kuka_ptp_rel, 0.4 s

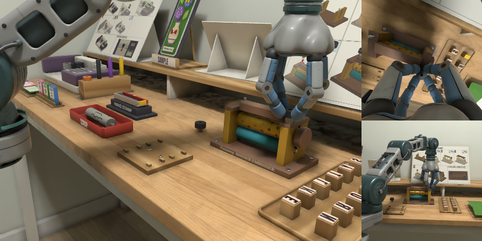R joints 35 -6 48 42 32 90 56, 607 -371 119, 0 0 -100, -46 -89 0, 20, tips 0 -19 156, 19 0 157, 0 20 157, -20 0 156. Torso joints 482. Base. Camera 87 -639 280, 65 69 -32, 73 -69 1

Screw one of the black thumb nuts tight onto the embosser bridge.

PTP_REL {A1 -2.45, A2 3.84, A3 -0.94, A4 1.83, A5 -5.72, A6 -0.61, A7 52.10}
GRIP(5.2)
SET_thumb({thumb_x 0.0, thumb_y -1.3, thumb_z 0.6})
SET_index({index_x 0.9, index_y 0.0, index_z 0.1})
SET_middle({middle_x 0.0, middle_y -1.5, middle_z -0.8})
SET_ring({ring_x -0.6, ring_y 0.0, ring_z 1.0})
